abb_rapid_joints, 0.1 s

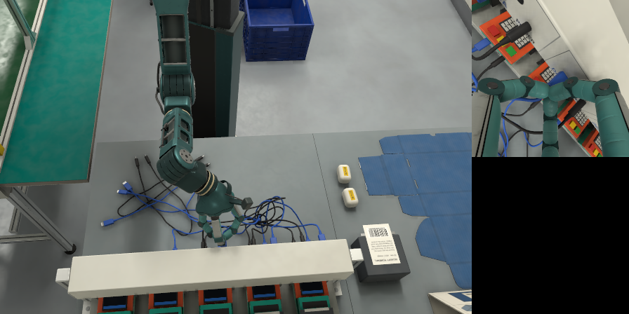R joints -25 27 81 44 -91 58, 539 323 174, 48 39 -79, 75 -65 13, 1, tips 0 -10 137, 5 3 134, -9 5 137. Torso joints 752. Base. Camera 838 427 1086, -50 -15 -85, -35 94 4
MoveAbsJ [-24.9,26.6,81.2,44.4,-91.1,57.8], vmax, fine, tool0;
g_MoveTo 0.6;
Set_thumb [0.0,-9.7,137.0];
Set_index [5.3,3.1,134.2];
Set_middle [-8.6,5.0,137.2];
Set_torso [751.5];
Set_base [0.0,0.0,0.0];

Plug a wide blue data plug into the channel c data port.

MoveAbsJ [-25.2,25.9,82.6,43.5,-91.5,57.9], vmax, fine, tool0;
g_MoveTo 0.0;
Set_thumb [0.0,-1.1,130.6];
Set_index [-1.0,-0.8,128.8];
Set_middle [4.0,-2.1,127.8];
